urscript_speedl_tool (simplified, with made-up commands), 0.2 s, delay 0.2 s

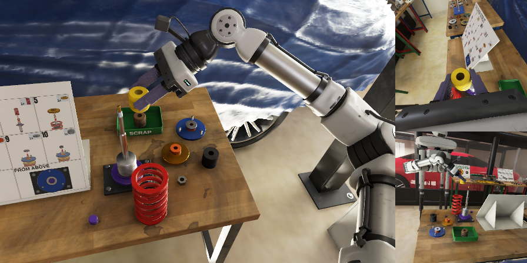R -85 382 449, -75 61 -25, -32 -1 95, 41. Camera 1446, 7 73 68, 99 -10 0

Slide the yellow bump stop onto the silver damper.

speedl(in_tool([0.026, 0.024, 0.029, 0.03, 0.01, -0.01]), a=5)
rq_move(196)
